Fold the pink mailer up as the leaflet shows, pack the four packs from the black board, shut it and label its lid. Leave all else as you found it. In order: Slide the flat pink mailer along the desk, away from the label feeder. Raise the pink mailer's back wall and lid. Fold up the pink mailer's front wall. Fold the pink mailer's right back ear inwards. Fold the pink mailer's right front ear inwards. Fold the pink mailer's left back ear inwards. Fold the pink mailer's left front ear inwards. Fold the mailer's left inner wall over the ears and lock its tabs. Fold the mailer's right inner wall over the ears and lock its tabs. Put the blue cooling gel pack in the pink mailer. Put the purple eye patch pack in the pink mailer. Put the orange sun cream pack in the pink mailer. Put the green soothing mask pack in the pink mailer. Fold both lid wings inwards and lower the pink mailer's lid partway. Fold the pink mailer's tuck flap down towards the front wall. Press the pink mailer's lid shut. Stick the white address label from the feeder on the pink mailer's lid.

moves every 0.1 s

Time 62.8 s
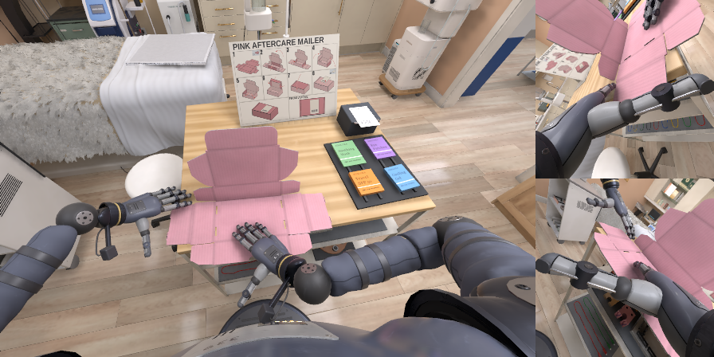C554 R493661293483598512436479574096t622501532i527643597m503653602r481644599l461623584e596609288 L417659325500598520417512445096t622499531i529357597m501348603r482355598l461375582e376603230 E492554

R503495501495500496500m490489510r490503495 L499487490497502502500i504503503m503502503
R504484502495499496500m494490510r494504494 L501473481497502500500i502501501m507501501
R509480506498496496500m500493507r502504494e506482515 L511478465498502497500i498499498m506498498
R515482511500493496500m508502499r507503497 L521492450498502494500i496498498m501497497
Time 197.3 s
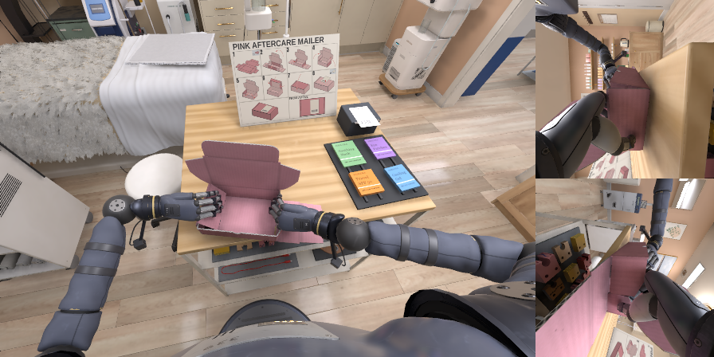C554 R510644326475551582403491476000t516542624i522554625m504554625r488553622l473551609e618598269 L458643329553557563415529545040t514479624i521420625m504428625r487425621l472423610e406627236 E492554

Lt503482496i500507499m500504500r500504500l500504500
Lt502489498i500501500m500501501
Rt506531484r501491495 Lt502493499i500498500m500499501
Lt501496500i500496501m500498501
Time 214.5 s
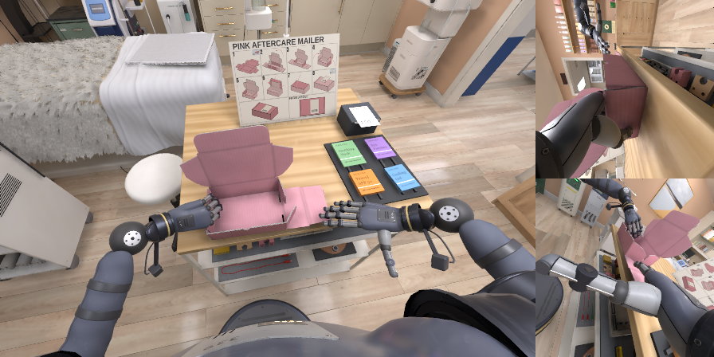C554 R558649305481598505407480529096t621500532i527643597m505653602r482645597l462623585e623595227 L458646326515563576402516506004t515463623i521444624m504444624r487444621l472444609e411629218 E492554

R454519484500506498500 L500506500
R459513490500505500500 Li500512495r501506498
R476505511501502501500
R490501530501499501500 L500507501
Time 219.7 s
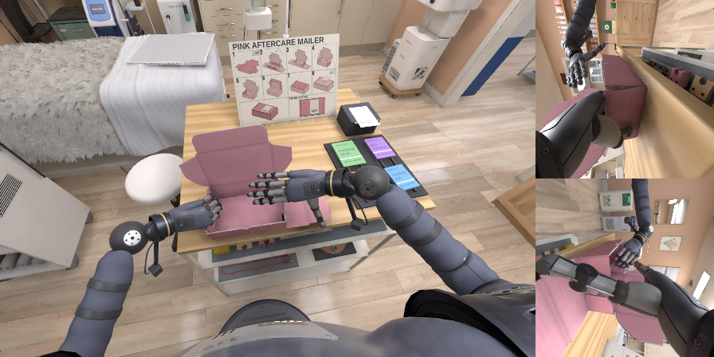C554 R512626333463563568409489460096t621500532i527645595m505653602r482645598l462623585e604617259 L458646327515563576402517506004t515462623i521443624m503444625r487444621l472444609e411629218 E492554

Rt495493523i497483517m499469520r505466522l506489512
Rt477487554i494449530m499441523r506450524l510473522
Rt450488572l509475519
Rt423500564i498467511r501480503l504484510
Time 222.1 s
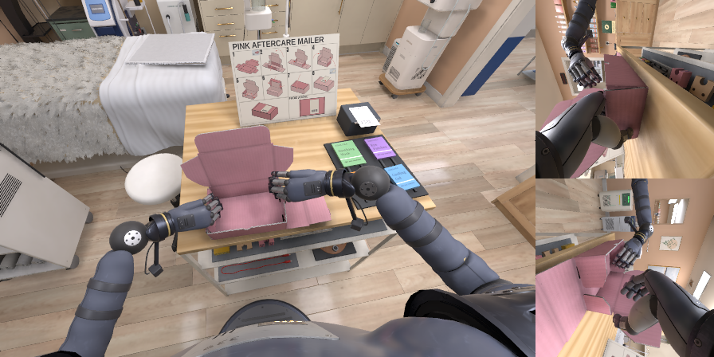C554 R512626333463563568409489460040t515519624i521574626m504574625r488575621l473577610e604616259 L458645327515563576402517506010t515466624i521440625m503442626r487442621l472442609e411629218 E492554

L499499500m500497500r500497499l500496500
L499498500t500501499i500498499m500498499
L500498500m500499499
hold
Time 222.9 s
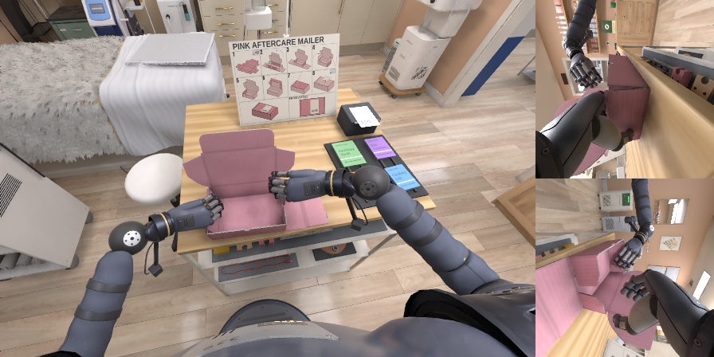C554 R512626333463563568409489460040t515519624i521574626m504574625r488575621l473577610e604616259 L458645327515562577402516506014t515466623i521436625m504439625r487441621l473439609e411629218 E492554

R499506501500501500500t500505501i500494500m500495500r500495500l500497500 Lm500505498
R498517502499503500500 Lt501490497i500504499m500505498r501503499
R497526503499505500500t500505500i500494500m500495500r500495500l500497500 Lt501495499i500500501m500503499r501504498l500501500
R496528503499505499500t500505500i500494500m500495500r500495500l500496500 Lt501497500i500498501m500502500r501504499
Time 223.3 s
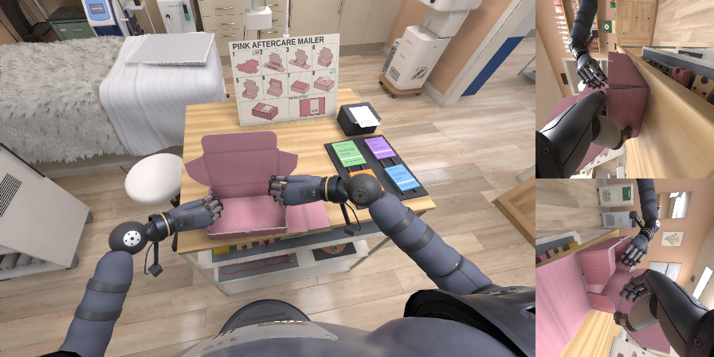C554 R511634334466564569407489465029t515524625i521568626m504569625r488569621l472573610e603618256 L458645327515562577402516506007t515463623i521441624m504441624r488441621l473440609e411629218 E492554

R497527502499504499500t500505500i500494500m500495500r500495500 Lt501499501m500501501r500501500l500501500
R499525501t500505500i500494500m500495500r500495500l500496500 Lt501500500i500498500
R500519500t500505500i500494500m500495500r500495500l500495500 Lt501501500i500498501m500501500
R500509499t500505500i500494500m500495500r500495500l500495500 Lt500501500i500498501
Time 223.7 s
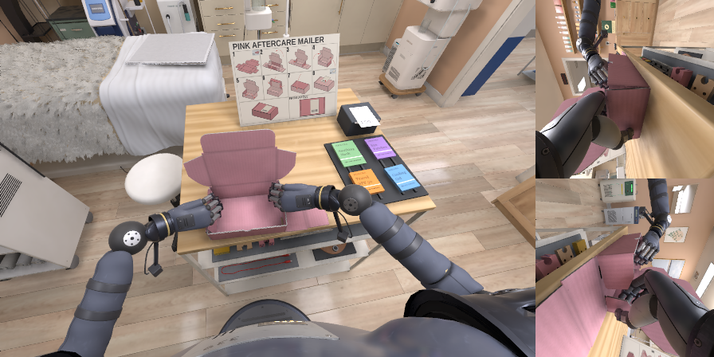C554 R510643335469565569406489468015t515531625i521560626m504562625r488563622l472568610e600621254 L458645327515562577402516506013t516467624i521437625m504440626r488441622l473440609e411629218 E492554

Rt500505500i500494500m500495500r500495500l500494500 Lm500500499
R500500500t500505500i500494500m500495500r500495500l500494500 Lt500501500i500499500
Rt500505500i500493500m500495500r500495500l500494500
Rt499506500m500495500r500495500l500494500 Li500499500
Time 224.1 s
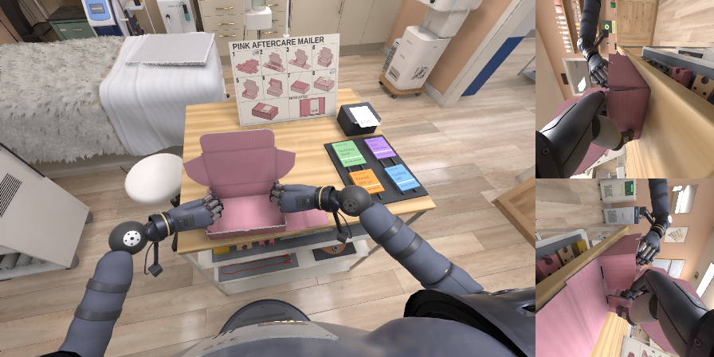C554 R510643335468565569406489468005t515536625i521554626m504557625r488557622l472561610e600621253 L458645327515562577402516506016t516468624i521436625m504439625r488441622l473440609e411629218 E492554

Rt500506500m500495500r500495500l500494500
Rt500503499i499496499m500499500r500492500l501491500
Rt501509496i499492497m500499499r500493500l501492499
Rt502516494i499489496m500498498r500497499 Li500501500
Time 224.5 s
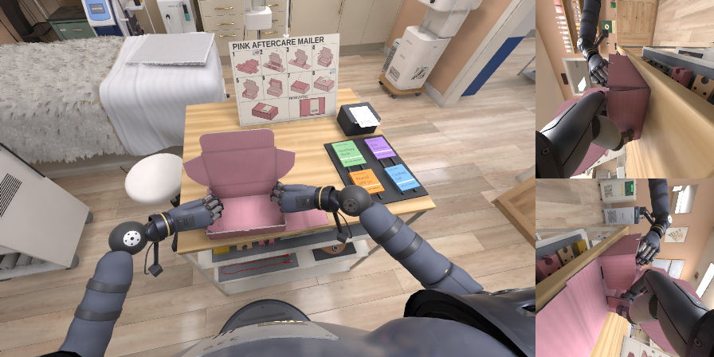C554 R510643335468565569406489468000t515536625i521549625m504553625r487551623l473550609e600621253 L458645327515562577402516506017t516469624i521435625m504439625r488441622l473440609e411629218 E492554

Rt502520492m500497498r501496498 Lt500498500
Ri499493497l500499500
Rm500499499r501497499
Rt502519493i499492497 Lt500499500
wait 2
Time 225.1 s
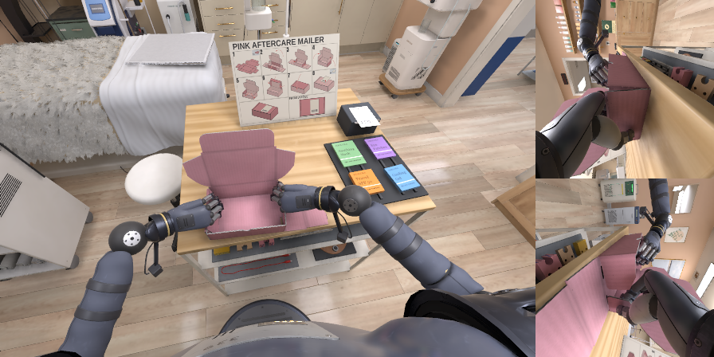C554 R510643335469565569406489468000t515537625i521549625m504552624r488551622l473549609e600621253 L458645327515562577402516506017t515469624i521435625m504439625r488441622l473440609e411629218 E492554

hold
R500499499 Li499500500
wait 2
Li501500500
Lt500499500
Rt503519493i499493497r500496498
R499501499503501501500
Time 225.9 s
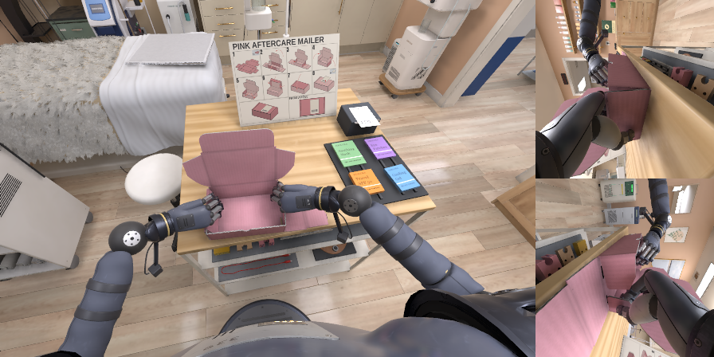C554 R511643334469565569406489468000t515537625i521549625m504552624r487551622l473549609e600621253 L458645327515562577402516506017t515469625i521435626m504439625r488441621l473440609e411629218 E492554

R499503497506502502500
R499503496508503502500 Lm500501500
R499504496508503502500e497504482
R499504496507502501500
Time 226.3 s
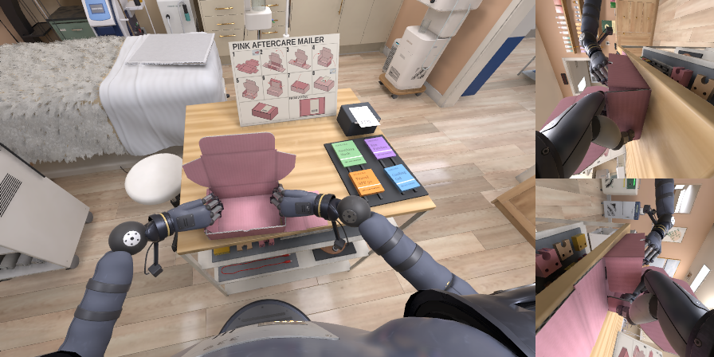C554 R510644334470558576405490470000t515537625i520549625m504552624r487551622l473549609e600622247 L458645327515562577402516506018t515469625i521435626m504439626r488441621l473440609e411629218 E492554

R499505497506502501500
R500505498504501501500
R500506499i500494498r501495498
R500508500
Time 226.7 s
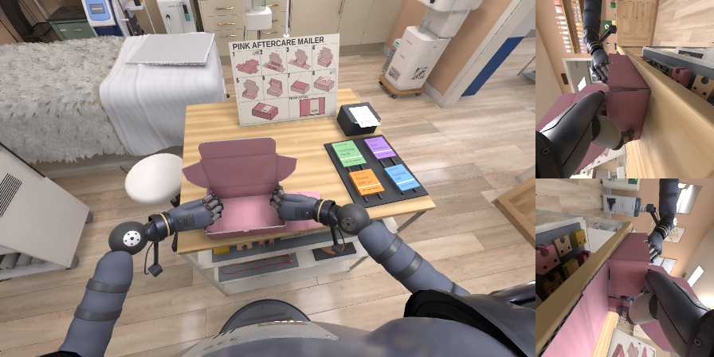C554 R510644333471552580405490471000t515537625i520549625m504552624r487552622l473549609e599622245 L458645327515562577402516506018t515469625i521435626m503439626r488441621l473440609e411629218 E492554

R500509500
R500509500
Rt502518493i499490496r501495498
hold
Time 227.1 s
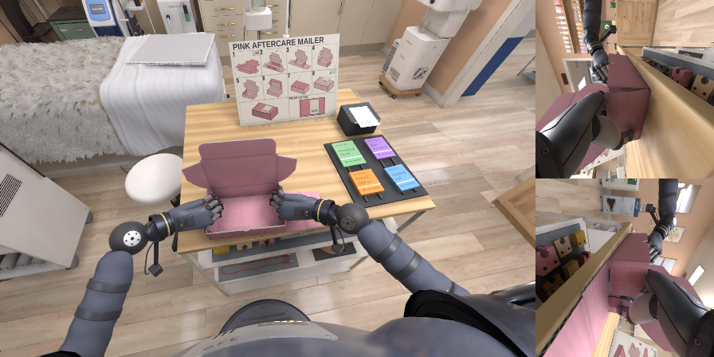C554 R510645333470553580405490471000t514538624i521550626m504552624r487552623l473549609e599622245 L458645327515562577402516506018t515469625i521435626m503439626r488441621l473440609e411629218 E492554

hold
R501509500504500500500
R501509500505500500500
R501509499506500499500
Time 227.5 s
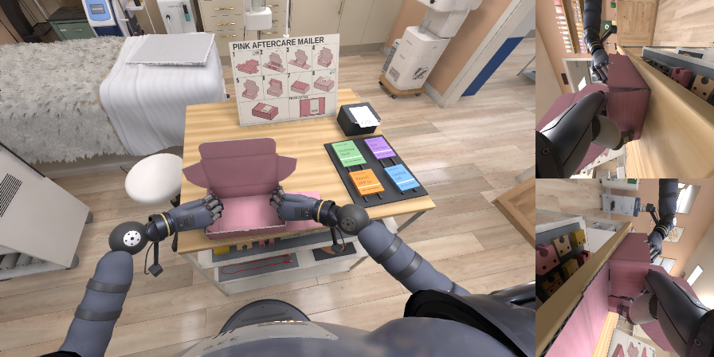C554 R510645333470552580405490471000t515538624i521550626m504552624r487552623l473549609e600622245 L458645327515562577402516506018t515469625i521435626m503439626r488441621l473440609e411629218 E492554

R500510499507500499500
R500510499507500500500
R500511498507499500500
hold
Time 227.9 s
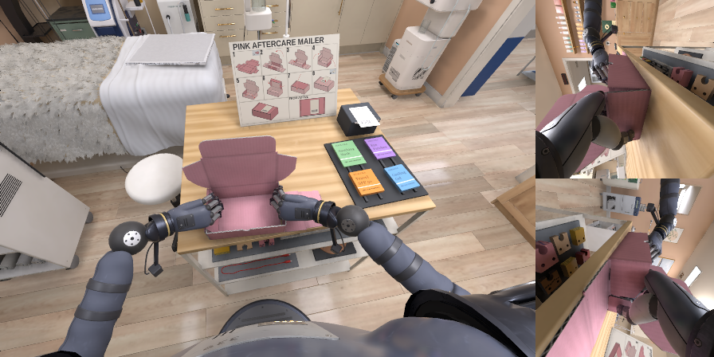C554 R510644333471550582405490471000t515538624i521550626m504552624r487552623l473549609e600622245 L458645327515562577402516506018t515469625i521435626m503439626r488441621l473440609e411629218 E492554

hold
hold
R500512498t502516494i499491496
R499513499504500499500t502514495i499492497m500499500
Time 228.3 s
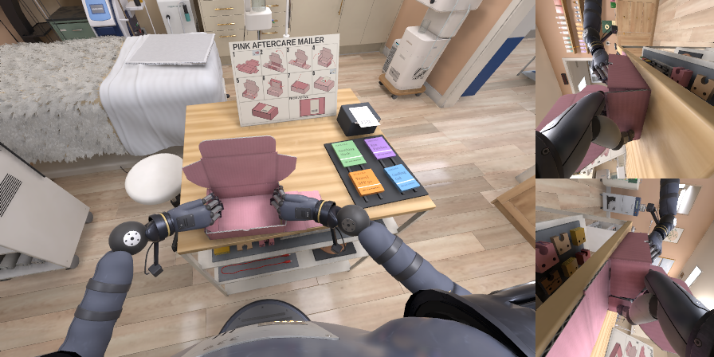C554 R510644334471550581405490472000t515538624i521550625m504552624r486552623l473549609e600622245 L458645327515562577402516506018t515469625i521435626m503439626r488441621l473440609e411629218 E492554

R499513499503499499500t501513496i499493497r501495498
R499513499503499499500t502512496
R500514501502500499500t502511497m501500500
R500514501501500499500i500494498
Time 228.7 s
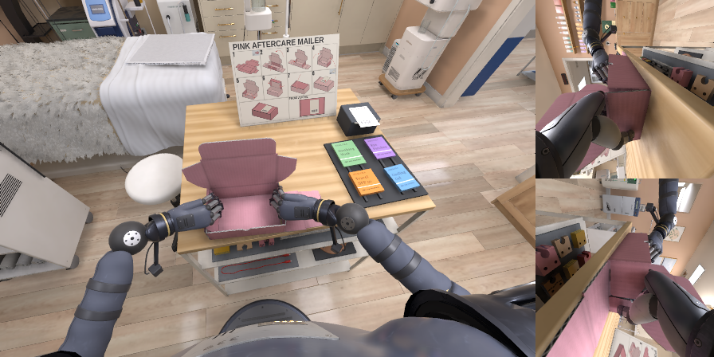C554 R510645334471553579405490472000t514538624i520550625m504553624r486552623l473549609e599622246 L458645327515562577402516506018t515470625i521435626m503438626r488441621l473440609e411629219 E492554

R500514501501499499500t502510497
R500515501501499499500
Rm499500500
R501514501502500499500
hold
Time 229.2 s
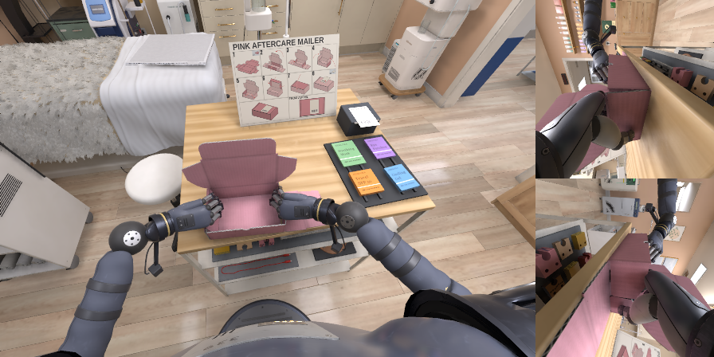C554 R510646334471555578405489472000t512538624i521551626m504554625r486553623l473549609e599622247 L458645327515562577402516506018t515470625i521435626m503438626r488441621l473440609e411629219 E492554

hold
R500514501502500499500
R500514502501500499500
R500515502500499499500
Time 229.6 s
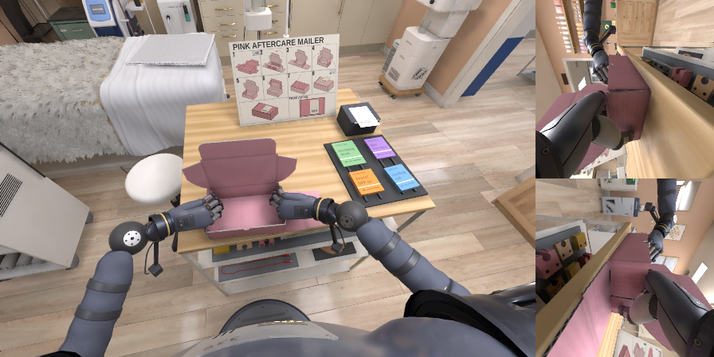C554 R510646334471557577405489472000t512538624i521551626m504554625r486553623l473549609e599622247 L458645327515562577402516506018t515470625i521434626m503438626r488441621l473440609e411629219 E492554

R500515502500499499500e498502498
R501515502499500499500e497502497
hold
R500514501501500499500
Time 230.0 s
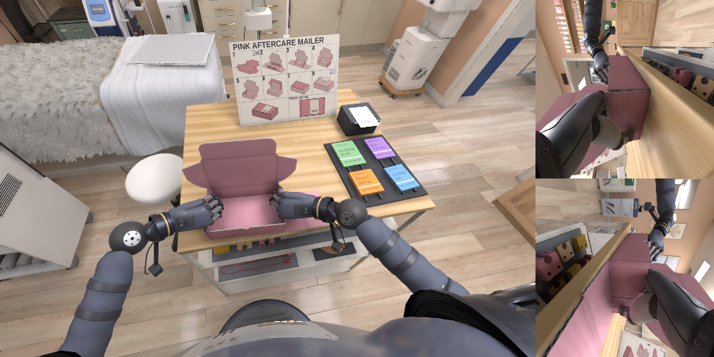C554 R510647334471559575405488472000t511538624i521551626m504554625r486553623l473549609e598623247 L458645327515562577402516506018t515470625i521434626m503438626r488441621l473440609e411629219 E492554

hold
hold
L499501502500501500500t500496498i499502499m501503499
L498500503500502500500t501485495i499507498m501505498r500501500
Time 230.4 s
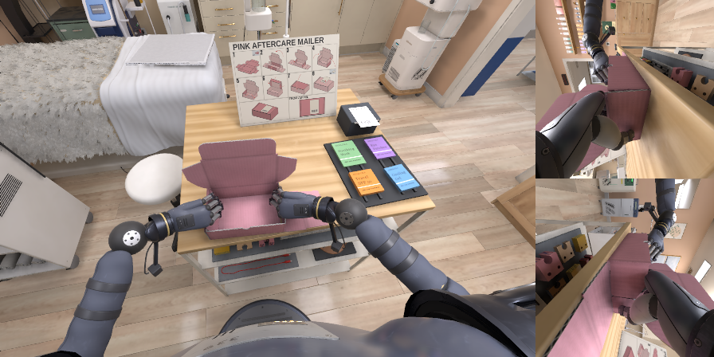C554 R510647334471559575405488473000t511538624i521551626m504554625r486553623l473549609e598623248 L458645327515562577402516506018t515469625i521435625m504439626r488441621l473440609e411629219 E492554

L498500503500502500500t503474490i499513496m501509497r500503499
L498500503499502500500t504468485i500516494m500511495r500505498e499500504
L499500503499503499500i500511496r501506498e499500505
R501513501 L499500503500503499500t503472487m500508496r501507497l500502500
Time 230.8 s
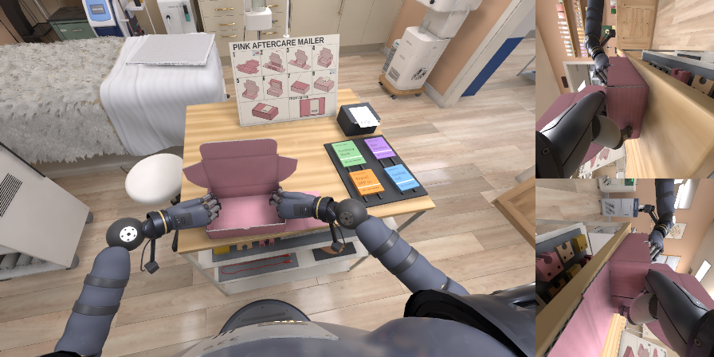C554 R510647334471559575405488473000t511538624i521551626m504554625r486552623l473549609e598623248 L457645328518563576402517510004t516462622i521443623m504443624r488442621l473440609e410629220 E492554

L499500503
hold
hold
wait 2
L499499502
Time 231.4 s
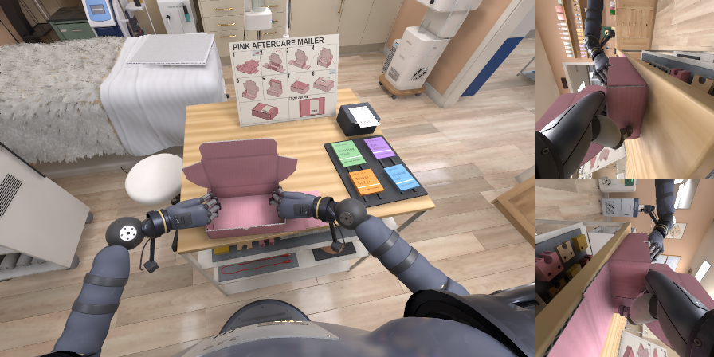C554 R510647334471559575405488473000t511538624i521551626m504554625r486552623l473549609e598623248 L457645328518563576402516510004t516462623i521443623m504443624r488442621l472442609e410629221 E492554

hold
hold
hold
L499503502500500500500t502477490i499506499r500506498
L500506502500499501500t502480491i500504499m501507497
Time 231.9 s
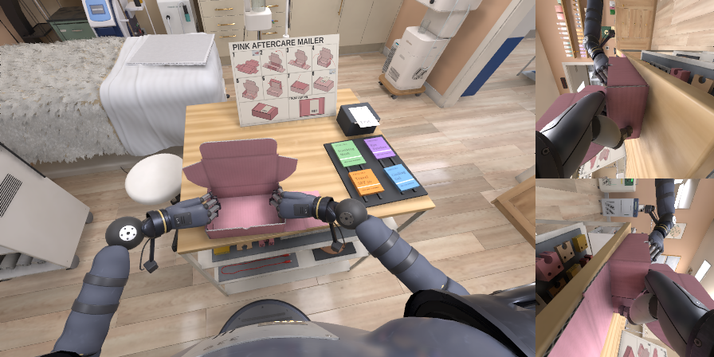C554 R510647334471559575405488473000t511538624i521551626m504554625r486552623l472549609e598623248 L457645328517563576402515510004t516462623i521442624m504443624r488442621l472442609e410629221 E492554

L500507502500498501500t501483493i500503499m500506497
L501509502500497502500t501485494i500502499m500506498
L501511502500497502500t501486495
L501513502499497502500t501487496
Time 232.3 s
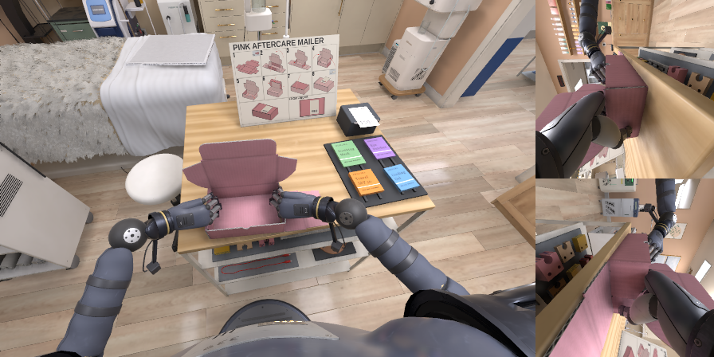C554 R510647334471559575405488473000t511538624i521551626m504554625r486553623l473549609e598623248 L457646328514563577401513507005t514461622i521441624m504442625r487441622l472442609e411629221 E492554

L501513502t502488496i500502500
Li500504499m501505498r501503499
L500512503500499501500
hold
Lt503490496m500504498r500503499
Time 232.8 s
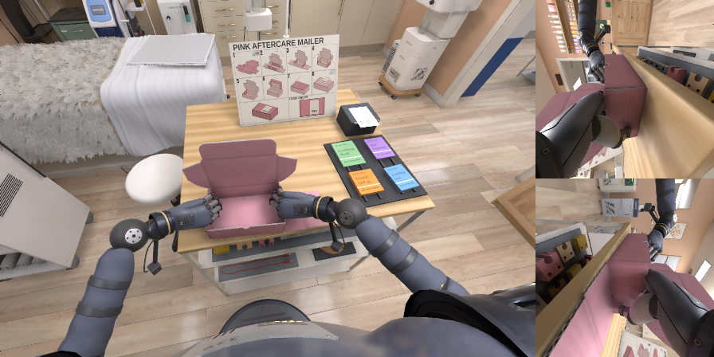C554 R510647334471559575405488473000t511538624i521551626m504554625r486553623l473549609e598623248 L457646328512563576401512506005t513461623i521441624m504441625r488441622l472441609e411629221 E492554

L501512502500498502500t503491497i500503499
L501513502t503492498i500502499r500502499
L501514502500498502500t503493498m500504499l501500500
L501515502t503493498
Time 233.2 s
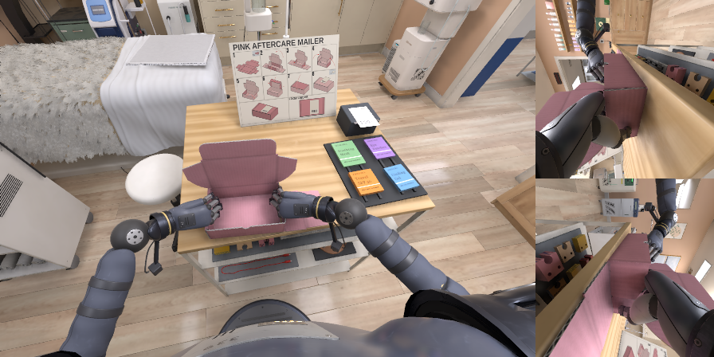C554 R510647334471559575405488473000t511538624i521551626m504554625r486553623l473549609e598623248 L457646328510564576401511504005t513461623i521441624m504441625r487440622l472441609e412629220 E492554

L502515503500498502500t503494498i500502500
L502516503
L502515503501499502500i500501499
L501515502
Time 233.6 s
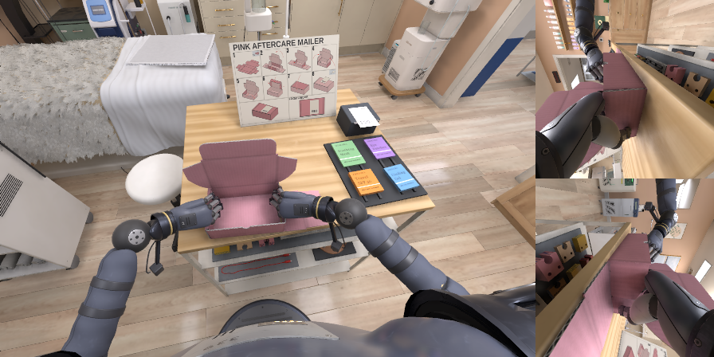C554 R510647335471559575405488473000t511538624i521551626m504554625r486553623l473549609e598623249 L457647328509564576401511503006t512462623i521441624m504442625r487441621l472441609e412630220 E492554

L501515502501499502500r501501500
hold
hold
Lr500502499
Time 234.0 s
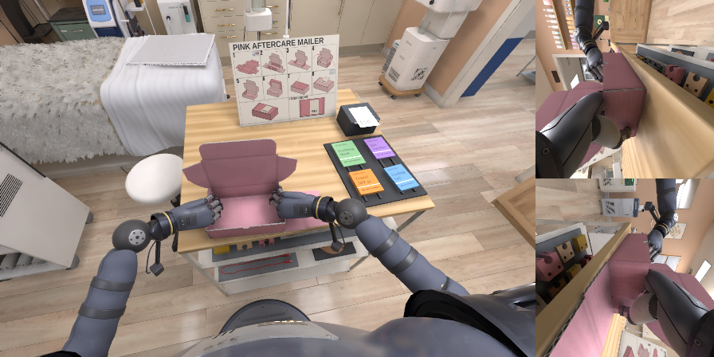C554 R510647334471559575405488473000t511538624i521551626m504554625r486553623l473549609e598623248 L457647328509565576401511502006t512462623i521441624m504441625r488440622l471440609e412630220 E492554

Lt503495499i500501500m500503499
Lt501498499m500501499r500501500l501500500
L501514503502501501500t500501500i500499500m500499500r500499500l500499500
L500513503502501500500t500502500i500498500m500498500r500498500l500498500
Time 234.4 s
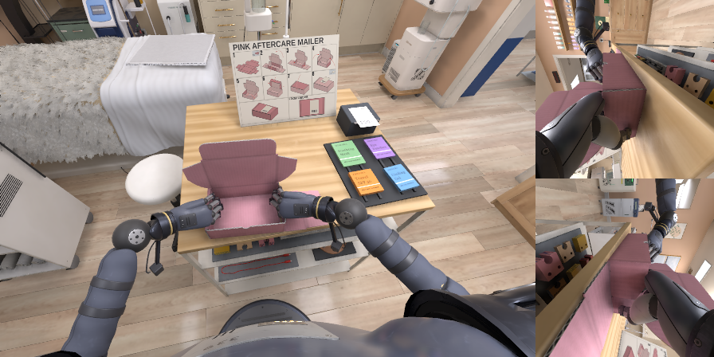C554 R510647334471559575405488473000t511538624i521551626m504554625r486553623l473549609e598623248 L457647328510565575401512503008t512464623i521441624m504441625r488440622l471440609e412630220 E492554

L500513502502501500500
L500512502503502500500i500501500r500498500
Li500503500
L499512503503502500500
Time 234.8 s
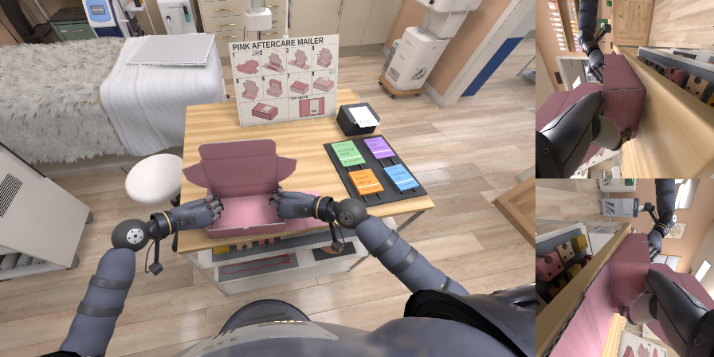C554 R510647334471559575405488473000t511538624i521551626m504554625r486553623l472549609e598623248 L457647328512565575401514505010t512465623i521441624m503439625r488438622l471438609e411629221 E492554

L499512503503502500500
Lt501498500
L499511502503502501500
hold
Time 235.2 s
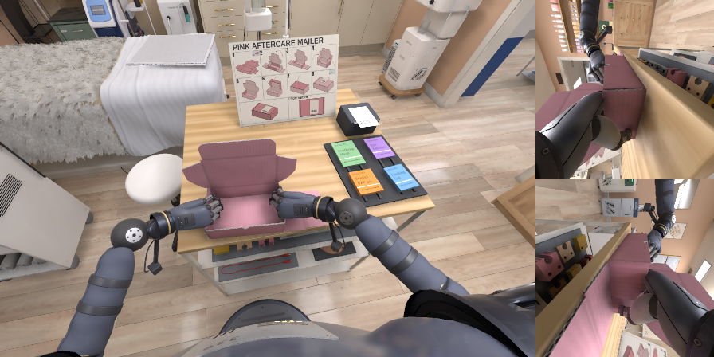C554 R510647334471559575405488473000t511538624i521551626m504554625r486553623l472549609e598623248 L457647328514565575401514506010t512466623i521442624m503439625r488438622l471438609e410629221 E492554

Lt501497499
hold
L498509503
L498505502504503500500
L498502502504503499500t501497499
L498500502503503498500
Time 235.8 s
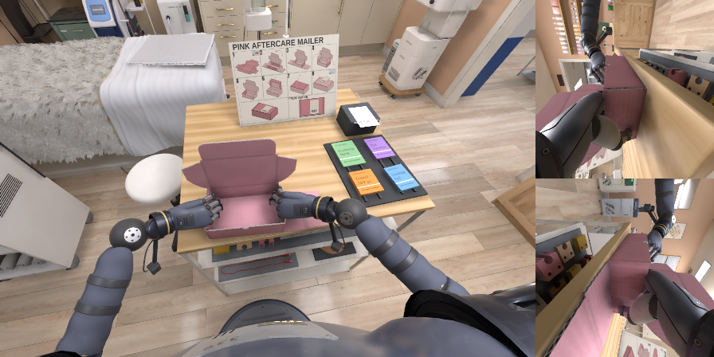C554 R510647334471559575405488472000t511538624i521551626m504554625r486553623l472549609e598623248 L457647328515564575401515507010t513466623i521442624m503439625r488438622l471438609e409629221 E492554

L497497502t500496499
L498495502502503499500e499500502
L500495502501503499500
hold
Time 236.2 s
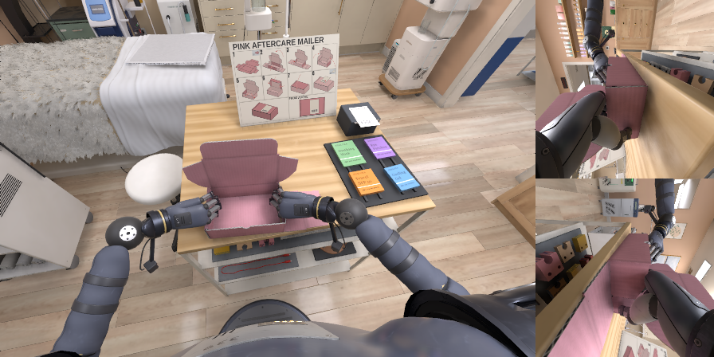C554 R510647334471559575405488473000t511538624i521551626m504554625r486552623l473549609e598623248 L457645328518563576402516510009t513463623i521440624m503439625r488438622l471438609e409629221 E492554

Li500503499
Lt499498499
hold
R500512501t502504499i500497499r501498499 Lt499505500i500497499m500493500r500494500l500492500
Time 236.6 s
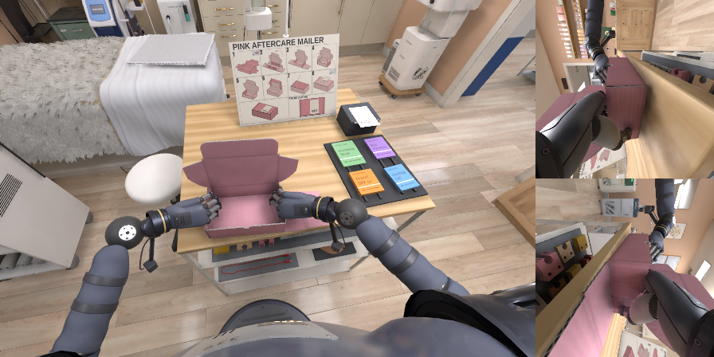C554 R510647334471559575405488472000t511538624i521551626m504554625r486552623l472549609e598623247 L457644328519562576402516511009t513464623i521441624m503439625r488438622l471438609e409629221 E492554

R500510501t500499500i500499500r500499500 Lt500508501i499494500
R500509501t500499500i500501500m500502500r500501500l500502500 L499502501t501509501i499493501r500496500l501494500
R500507500t500498500i500505501m500503500r500503500 Lt502506501
R500505500502500500500t500497499i500506500m500505500r500504500l500505501
